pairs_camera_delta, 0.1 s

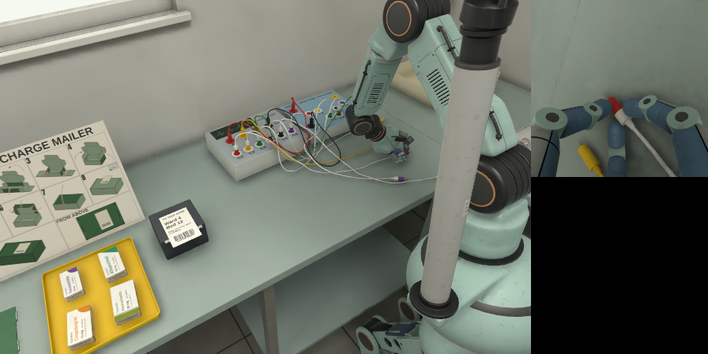R 451 -81 1233, 71 35 61, -62 72 31, 15, tips 0 -17 146, 14 4 145, -14 4 145. Base. Camera 785, -6 -75 -65

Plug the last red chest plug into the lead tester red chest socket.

position x=+2 y=+2 z=+2 rotation rx=-0.1 ry=+0.0 rz=+0.1 grip=+1 thumb thumb_x=+0 thumb_y=+0 thumb_z=+0 index index_x=-5 index_y=+2 index_z=+0 middle middle_x=+5 middle_y=+2 middle_z=+0 | base forward=+0 left=+0 turn_left=+0.0
